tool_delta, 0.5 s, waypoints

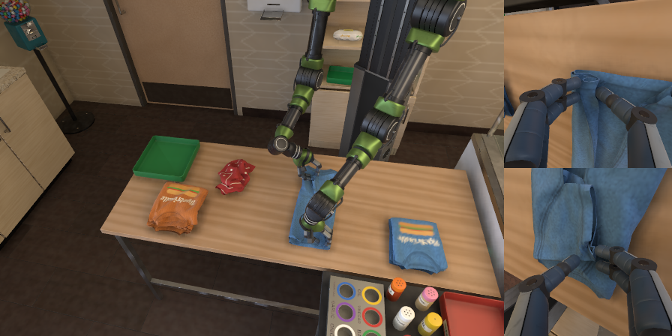R 206 1152 1019, 40 91 -9, -92 40 -4, 20, tips 0 -19 146, 12 18 146, -12 17 146. L 204 1162 688, 38 92 -8, -88 39 27, 20, tips 0 19 146, 12 -18 147, -12 -18 147. Base. Camera 1190, -4 73 68, 100 6 0

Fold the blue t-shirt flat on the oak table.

R497523489459490499501t500500500i500502500m500500500 L502526485457503499501t500500499i500500500m500500500 B500500500
